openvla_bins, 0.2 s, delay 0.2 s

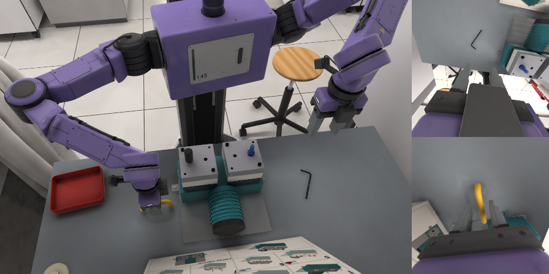R -142 189 799, 1 59 81, -13 -80 58, 39. L 284 -20 683, 1 58 81, -99 10 -6, 46. Base. Camera 807, -1 -58 -81

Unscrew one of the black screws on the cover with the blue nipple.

128 128 128 128 128 128 107 117 132 129 129 175 193 51 128 128 128
